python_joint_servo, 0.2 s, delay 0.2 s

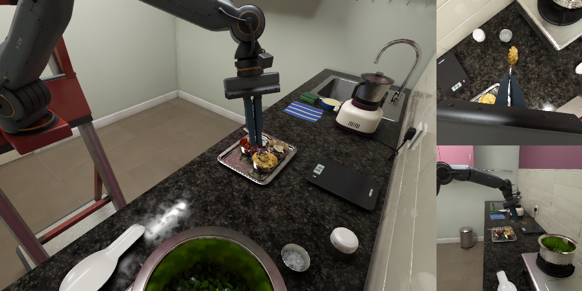R joints -31 33 74 -18 61 -98, 721 314 227, 33 -12 -93, -67 -73 -15, 6. Torso joints 612. Camera 933 -148 565, -47 66 -59, 78 62 6
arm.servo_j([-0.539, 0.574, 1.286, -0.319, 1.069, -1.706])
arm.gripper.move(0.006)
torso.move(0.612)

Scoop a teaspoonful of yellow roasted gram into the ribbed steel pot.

arm.servo_j([-0.399, 0.543, 1.234, -0.279, 1.130, -1.812])
arm.gripper.move(0.000)
